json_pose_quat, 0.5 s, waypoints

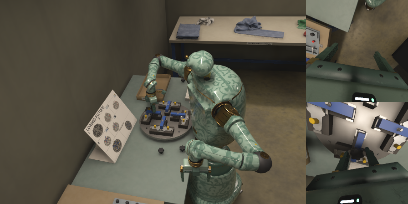R 362 -260 949, 0 0 -100, 1 100 0, 48. L 341 451 1045, 0 0 -100, -94 34 0, 110. Base. Camera 656 1178 2126, -16 -78 -61, -96 27 -9
{"right": {"position": [0.362, -0.260, 0.949], "rotation": [0.002, 0.003, 1.000, 0.001], "gripper": 0.048}, "left": {"position": [0.341, 0.451, 1.045], "rotation": [0.002, -0.573, 0.820, 0.000], "gripper": 0.110}, "base": [0.000, 0.000, 0.000]}

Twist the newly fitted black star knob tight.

{"right": {"rotation": [0.001, -0.002, 1.000, 0.001], "gripper": 0.000}}
